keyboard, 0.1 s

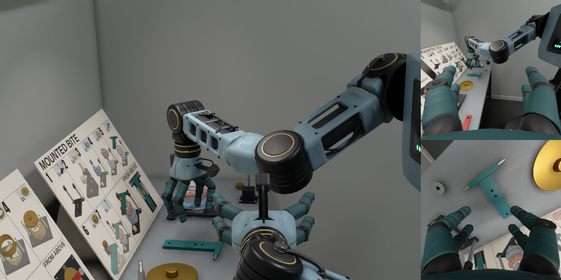R -66 593 1356, 0 100 0, -69 0 -72, 65, tips 19 -41 131, 19 40 131, -19 40 131, -19 -41 131. L 64 380 854, 6 7 100, 100 0 -6, 112, tips 19 66 131, 19 -66 131, -19 -66 131, -19 66 131. Base. Camera 679, -1 30 95, 100 3 0

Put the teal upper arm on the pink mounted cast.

R> f8 s5 q7 x1
